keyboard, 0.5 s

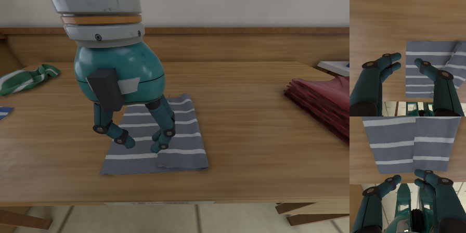R -56 167 123, 0 100 -1, 100 0 4, 28, tips 0 -23 146, 12 22 147, -12 22 147. L -162 178 340, 0 100 -1, 100 0 1, 28, tips 0 23 145, 12 -22 146, -12 -22 146. Base. Head 0 42. Camera 1050, 0 67 74, 100 0 0

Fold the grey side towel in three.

R> a73 f18 s6 L> d7 f11 w9
